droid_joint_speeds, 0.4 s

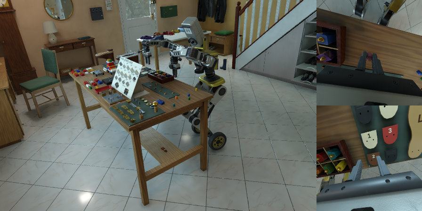R joints 122 70 -108 94 -78 102 12, 421 -400 921, -1 0 -100, 19 -98 0, 42. L joints 121 23 -103 119 -64 78 -80, 315 40 885, 0 0 -100, -19 98 0, 17. Torso joints 253. Base. Camera 1158 1874 1609, -30 -84 -45, -92 37 -8

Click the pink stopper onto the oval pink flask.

[0.00, 0.00, 0.00, 0.00, 0.00, 0.00, 0.00, 0.62, -0.09, -0.68, 0.08, -0.89, 0.10, 0.13, -0.17, 1.00, 0.002, 0.000, 0.000, 0.000]
